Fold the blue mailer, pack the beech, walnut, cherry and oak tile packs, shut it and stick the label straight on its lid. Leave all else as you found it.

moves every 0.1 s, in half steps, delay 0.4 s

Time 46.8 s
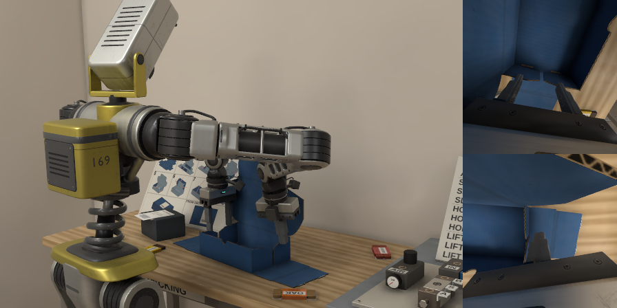C510 R537638661514598511583494444000e545559590 L488639714501600500425501434067e424555732

R550524425492522514500
R531514455495514509500
R511506484497506503500
hold
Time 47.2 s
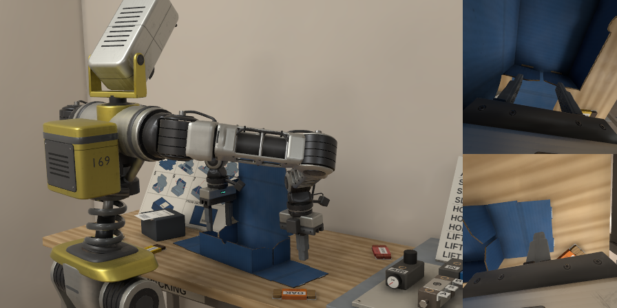C510 R549644643504600503571499429000e545559576 L488639714501600500425501434067e424555732

hold
R501500502
hold
R501514504 L490522493499500502493
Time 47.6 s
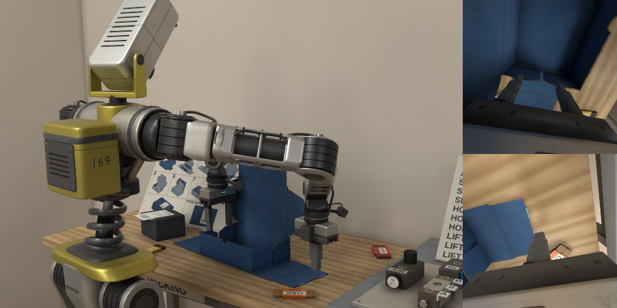C510 R553646637500600500565500424000e544560573 L488639714501600500425501434067e424555732

R501542504 L491520495
R499554504
R499544504
R499528504
hold
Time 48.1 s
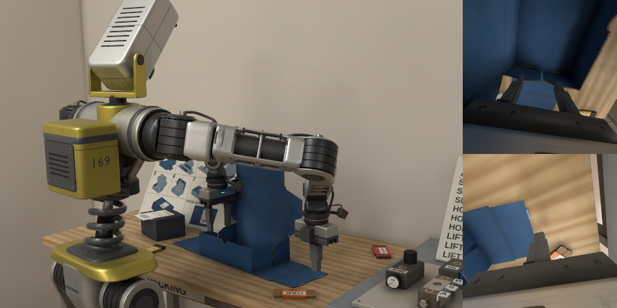C510 R553650638500600500566500425000e544562575 L488639714501600500425501434060e424555732

R499506504
R493504510 L492516498499500504500
R490504514
R490504512
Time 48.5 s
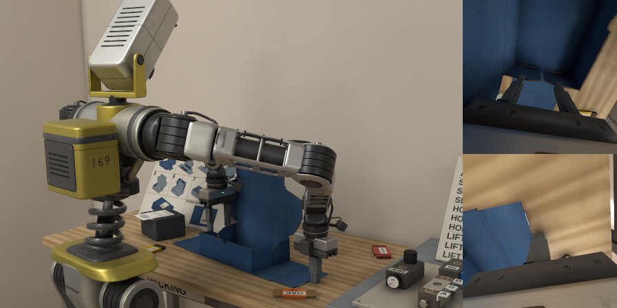C510 R552656638500600500566500425000e544565577 L488639714502600500425501434060e424555732

R492498508
R495486505
R493470509e504480495
R492460512e504476499
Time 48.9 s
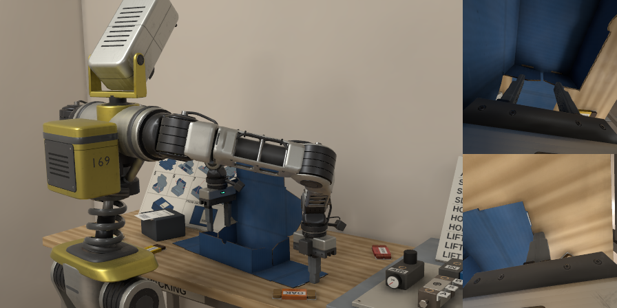C510 R552656639500600499565499424000e544565578 L488639714501600500425501434060e424555732

R486456519
R481454524
R481464524
R485482517
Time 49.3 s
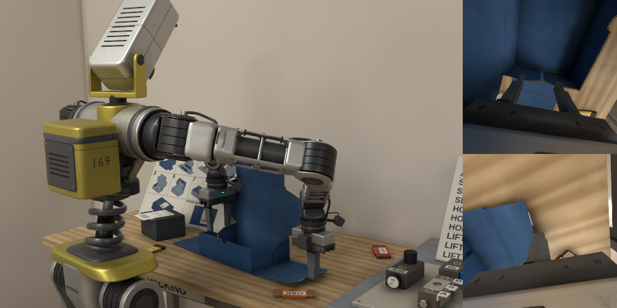C510 R551651640500600499566499425000e544562577 L487639714501600501425501434060e424555732

R491496510
hold
hold
hold
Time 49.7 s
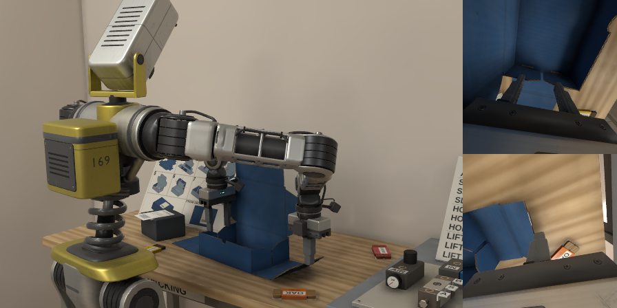C510 R549643643501600499565499424000e545559577 L487639714501600501425501434060e424555732

R514520485
R530540467
R526556472
R511558489
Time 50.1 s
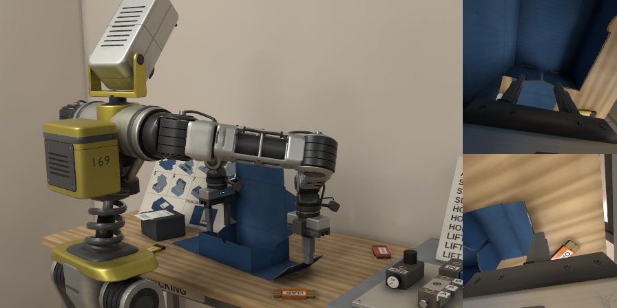C510 R548643643501600499565499424000e545559578 L487639714501600501425501434060e424555732

R502538501
R499514502
R493500509
R485494517
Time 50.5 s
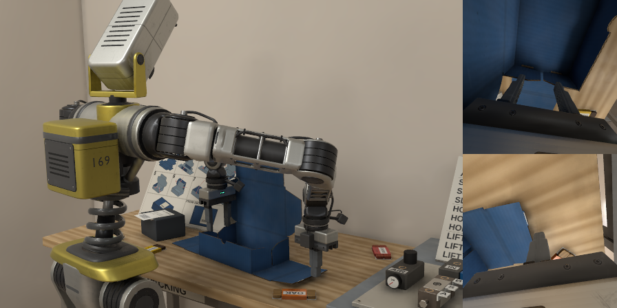C510 R553654638500600500566500425000e544564576 L487639714501600500425501434060e424555732

R487474517502500501500
R492452512503500503500e505474491
R486436519505500505500e505468489
R478432527507500506500e504472493
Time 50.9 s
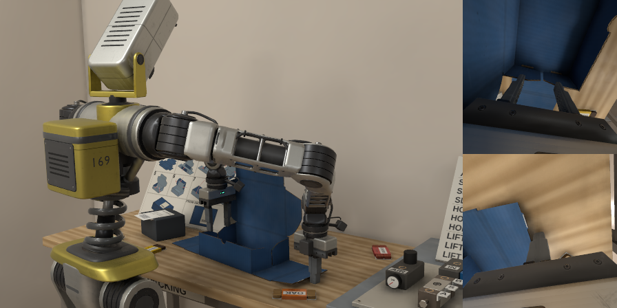C510 R551655639500600500566500425000e544565577 L487639714501600500425501434060e424555732

R469434537507500506500
R462440546507500506500
R457450550
R456462554
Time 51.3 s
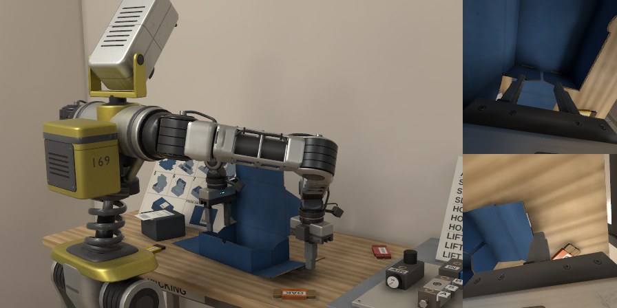C510 R548643643497600503566504425000e545559575 L487639714501600500425501434060e424555732

R456474552498500499500
R460484547497500497500
R475492530
hold
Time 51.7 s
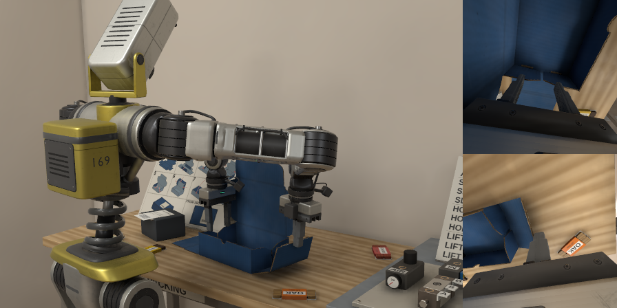C510 R540632652495600506566508425000e545556581 L487639714500600500425500434060e424555732

R501500502500500500500
hold
hold
R505498497497500495540
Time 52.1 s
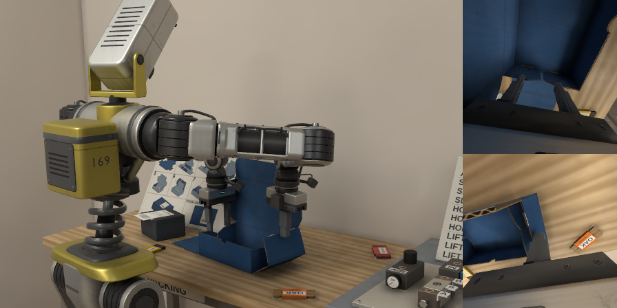C510 R534630659496600504566505425000e545556588 L487639714501600500425501434060e424555732

R505494497492500492540e500488516
R484502520493500494540
R462516548498500499540
R455528552500500500536
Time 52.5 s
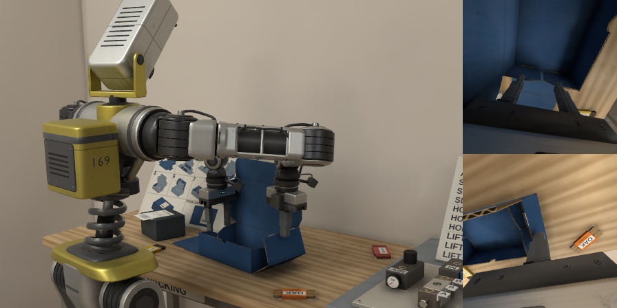C510 R535629658498600503566504425009e545556588 L487639714501600500425501434060e424555732

R461532545
R469536535
R478536527e488514536
R484530519
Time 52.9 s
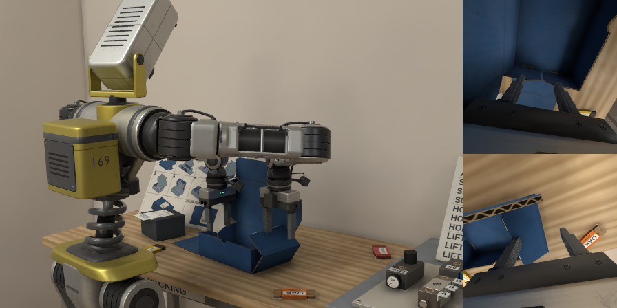C510 R529632666500600500566500425085e544557598 L487639714501600500425501434060e424555732

R490526512
R499530502 L495518496
R505528497
R505518497
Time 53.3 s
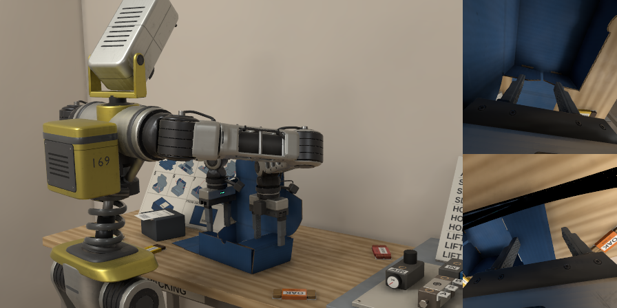C510 R523638672500600500566500425085e541560606 L487639714501600501425501434060e424555732

R503510497
hold
hold
hold
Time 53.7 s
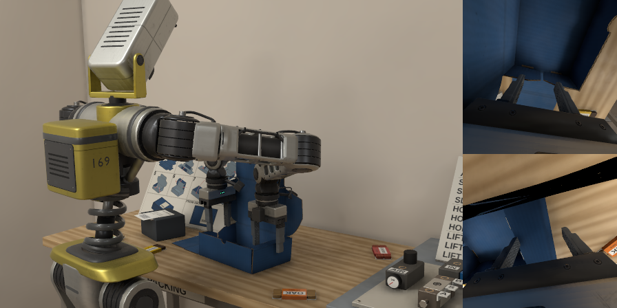C510 R523643672500600501566500425085e541563606 L487639714501600501425501434060e424555732

R511504497505500481460 L495514496499500502506
R522506494515500463500 L495512496
R528516495522498452500 L494512498
R525526501527496447500
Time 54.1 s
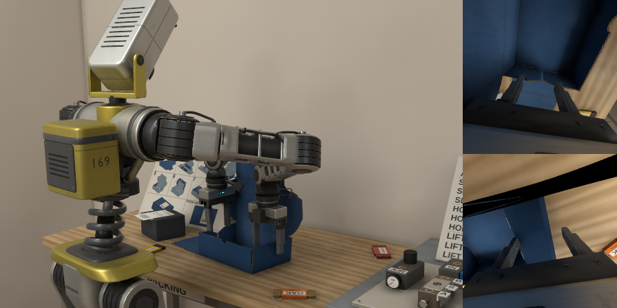C510 R523643672500600501566501425085e541563606 L487639714501600501425501434060e424555732

R519528505529494448500
R514520510529494454500
R509510507518496472500e492518508
hold
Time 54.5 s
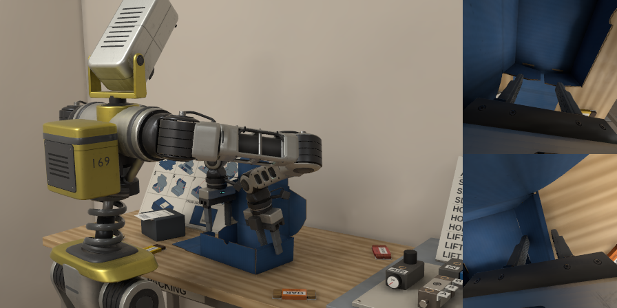C510 R527646671532593516566490425045e541564605 L487639713501600501425501434066e424555733

R504500501501500498500
hold
R502502501500500500463
hold
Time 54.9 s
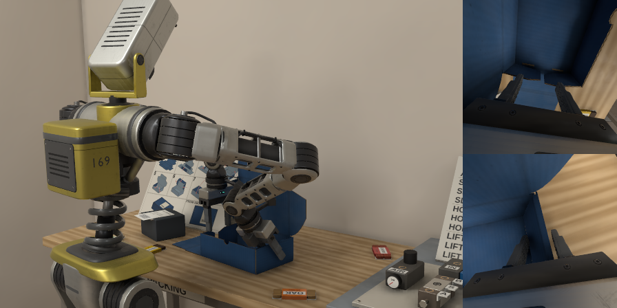C510 R529649672551581529565486426045e539568607 L487639713501600501425501434066e424555732

hold
hold
L496514499498500501500
hold
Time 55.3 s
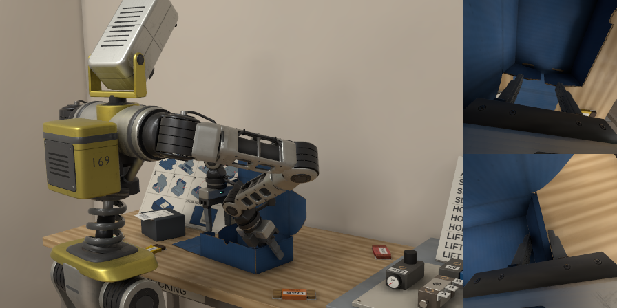C510 R529648672550581531566488426021e540568606 L487639714501600501425501434066e424555733

hold
R501506502498504499500
R501510502503504505500
R501516502505504505500
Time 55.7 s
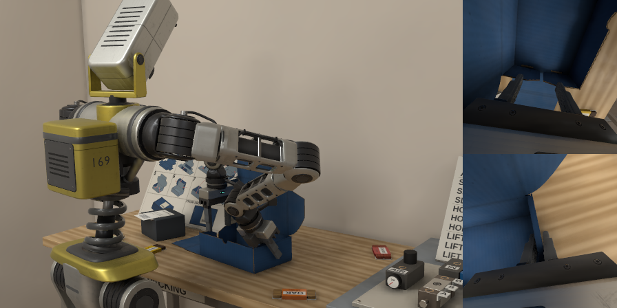C510 R529648672549581532567489426013e540568605 L487639713501600501425501434066e424555733

R501522502505504505500
R501534502503502505500
R502544501503504505500
R501544498 L496514499
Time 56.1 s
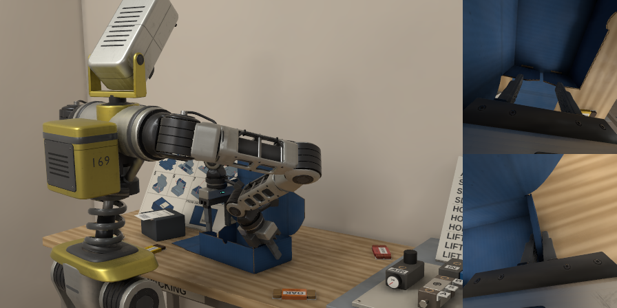C510 R529649672545582536567495426011e541568602 L487639713501600500425501434066e424555733

R501544498
R501544498
R502540499
R502526499e495510509
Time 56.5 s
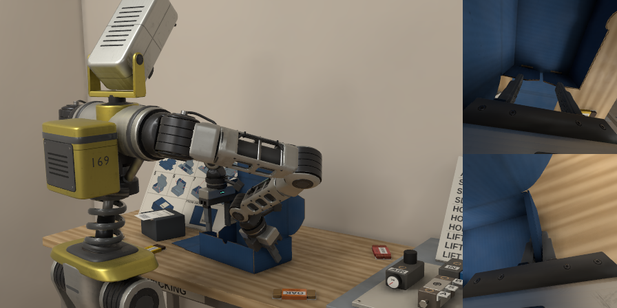C510 R529652673543582539566501425010e540570600 L487639713501600500425501434066e424555732

R502514499
R502512501
hold
hold
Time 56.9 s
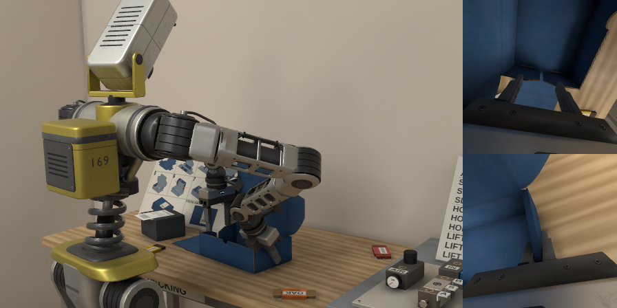C510 R529652673542583537566501425010e541570601 L487639713501600500425501434066e424555732

L496498499499500502460
R502510501 L496482499499498502460
R502508501 L495472505499492502460
R504506499 L491476510499484502475
R508504494 L481492522500464500500
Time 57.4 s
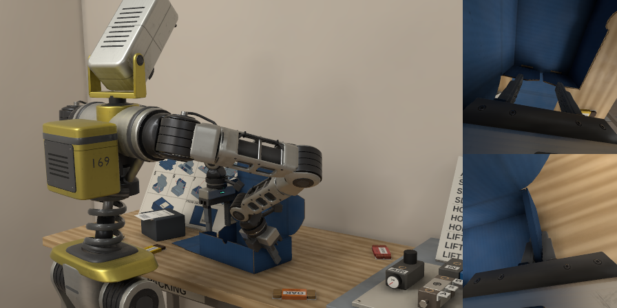C510 R529652673541583537566500425010e541570601 L487639713501600500425501434065e424555733

R513504489 L472508532500444500500e470498510
R517506484 L467518538500436500500e468502510
R515506483 L467520538500434500500e466504509
R515506483 L467520538500434500500e464506509
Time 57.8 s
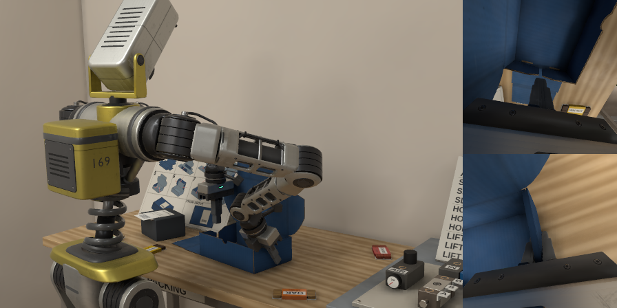C510 R529652672541583537566501425010e541570600 L485634715500600500431500428000e420553734

R514506485 L467520538500434500500e467506507
R509510490 L467520538500434500500
R505512495 L467520538500434500500
L467520538500432500500
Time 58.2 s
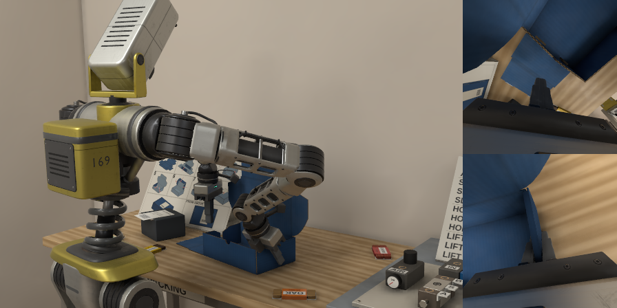C510 R532652669542583537565500424009e542569597 L478638723500600500473500404000e413553736

L467520538500432500500
L467518537500434500500
L469518535500440500500e477502502
L481510522500462500500
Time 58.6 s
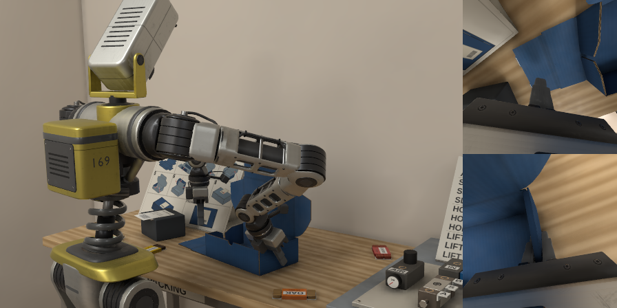C510 R533652668542583537565500424009e542568596 L471642731500600500523500403000e405555737

L494504507
hold
hold
L502500501
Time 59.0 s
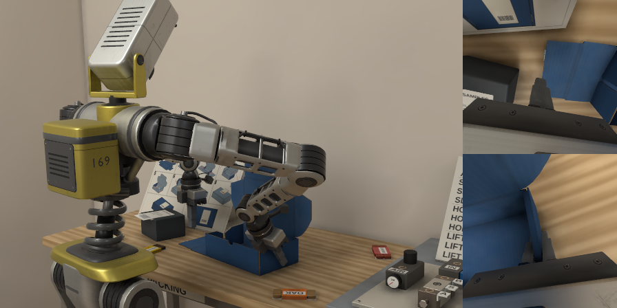C510 R533652668542583536565500424009e542568596 L464646739500600500564500423000e400556738

hold
hold
L504500501
hold
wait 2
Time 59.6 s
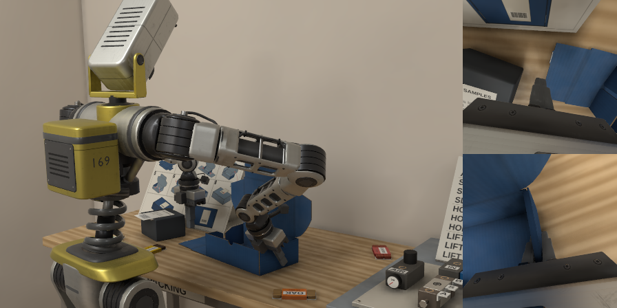C510 R533652668542583536565500424009e542568596 L464646739500600500566500425000e400556738

L503528503
L507554506
L508554502
L504536499
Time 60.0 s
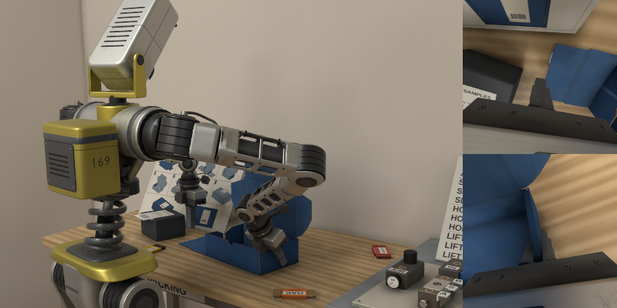C510 R533652668542583536565500424009e542568596 L464646740500600500566500425000e400556738

L502518499
hold
L508502494
L511502489
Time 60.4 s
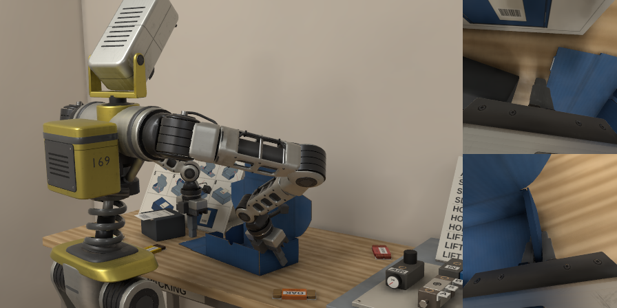C510 R533652668542583537565500424009e542568596 L465655740500600500566500425000e404562737

L511502489
L505500495
R502512499 L505488495
L506476493
